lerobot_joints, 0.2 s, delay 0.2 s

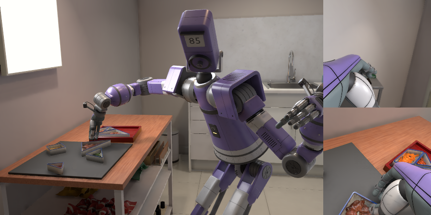R joints 54 87 -34 103 59 -84 130, 438 -531 62, 30 17 -94, -26 -93 -25, 16, tips 15 31 124, 21 62 125, 4 62 125, -13 62 121. L joints 9 36 104 125 91 -89 33, 235 517 323, 78 -32 -54, -57 -71 -41, 96, tips 15 12 123, 21 -106 124, 4 -106 125, -13 -107 122. Torso joints 389. Base. Camera 991 1087 550, -52 -83 -20, -85 53 -3
{"right_j1.pos": 54.2, "right_j2.pos": 87.0, "right_j3.pos": -34.0, "right_j4.pos": 102.5, "right_j5.pos": 59.1, "right_j6.pos": -83.6, "right_j7.pos": 129.5, "right_grip.pos": 17, "right_thumb_x.pos": 15.1, "right_thumb_y.pos": 31.3, "right_thumb_z.pos": 123.9, "right_index_x.pos": 20.6, "right_index_y.pos": 62.5, "right_index_z.pos": 124.9, "right_middle_x.pos": 3.6, "right_middle_y.pos": 61.9, "right_middle_z.pos": 125.0, "right_ring_x.pos": -12.7, "right_ring_y.pos": 62.2, "right_ring_z.pos": 121.2, "left_j1.pos": 8.6, "left_j2.pos": 35.7, "left_j3.pos": 103.5, "left_j4.pos": 125.3, "left_j5.pos": 91.3, "left_j6.pos": -88.6, "left_j7.pos": 32.6, "left_grip.pos": 100, "left_thumb_x.pos": 15.0, "left_thumb_y.pos": 12.0, "left_thumb_z.pos": 123.1, "left_index_x.pos": 21.1, "left_index_y.pos": -105.6, "left_index_z.pos": 124.2, "left_middle_x.pos": 4.0, "left_middle_y.pos": -106.2, "left_middle_z.pos": 125.3, "left_ring_x.pos": -12.6, "left_ring_y.pos": -106.9, "left_ring_z.pos": 121.5, "t1.pos": 389.3, "forward.pos": 0.0, "left.pos": 0.0, "turn_left.pos": 0.0}

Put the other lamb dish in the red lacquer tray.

{"right_j1.pos": 52.4, "right_j2.pos": 85.7, "right_j3.pos": -35.2, "right_j4.pos": 101.7, "right_j5.pos": 57.1, "right_j6.pos": -81.2, "right_j7.pos": 130.8, "right_grip.pos": 8, "right_thumb_x.pos": 15.1, "right_thumb_y.pos": 35.3, "right_thumb_z.pos": 123.9, "right_index_x.pos": 20.6, "right_index_y.pos": 59.5, "right_index_z.pos": 124.9, "right_middle_x.pos": 3.6, "right_middle_y.pos": 56.9, "right_middle_z.pos": 125.0, "right_ring_x.pos": -12.7, "right_ring_y.pos": 58.2, "right_ring_z.pos": 121.2, "left_j1.pos": 8.6, "left_j2.pos": 35.7, "left_j3.pos": 103.5, "left_j4.pos": 125.3, "left_j5.pos": 91.3, "left_j6.pos": -88.6, "left_j7.pos": 32.6, "left_grip.pos": 100, "left_thumb_x.pos": 15.0, "left_thumb_y.pos": 12.0, "left_thumb_z.pos": 123.1, "left_index_x.pos": 21.1, "left_index_y.pos": -105.6, "left_index_z.pos": 124.2, "left_middle_x.pos": 4.0, "left_middle_y.pos": -106.2, "left_middle_z.pos": 125.3, "left_ring_x.pos": -12.6, "left_ring_y.pos": -106.9, "left_ring_z.pos": 121.5, "t1.pos": 389.3, "forward.pos": 0.0, "left.pos": 0.1, "turn_left.pos": 0.0}
